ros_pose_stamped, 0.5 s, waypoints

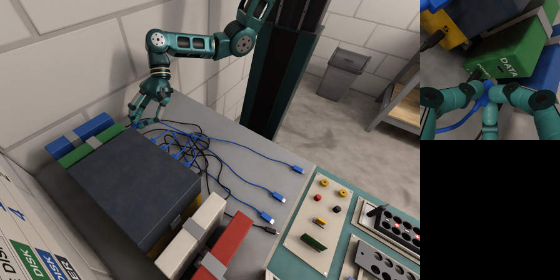R 550 -200 98, 74 -14 -66, 16 -91 38, 10, tips 0 -16 152, 6 4 149, -15 8 152. Base. Camera 779 236 542, -53 -36 -77, -59 81 3
pose: {position: {x: 0.5501, y: -0.2002, z: 0.0984}, orientation: {x: 0.898, y: 0.150, z: 0.388, w: 0.145}}
gripper: {position: 0.0102}
thumb: {thumb_x: 0.0000, thumb_y: -0.0161, thumb_z: 0.1523}
index: {index_x: 0.0064, index_y: 0.0037, index_z: 0.1489}
middle: {middle_x: -0.0145, middle_y: 0.0084, middle_z: 0.1524}
base: {forward: 0.0000, left: 0.0000, turn_left: 0.000}

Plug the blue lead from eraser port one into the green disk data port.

pose: {position: {x: 0.5690, y: -0.2003, z: 0.0993}, orientation: {x: 0.898, y: 0.156, z: 0.386, w: 0.140}}
gripper: {position: 0.0000}
thumb: {thumb_x: 0.0000, thumb_y: -0.0105, thumb_z: 0.1500}
index: {index_x: 0.0067, index_y: 0.0037, index_z: 0.1489}
middle: {middle_x: -0.0082, middle_y: 0.0032, middle_z: 0.1493}
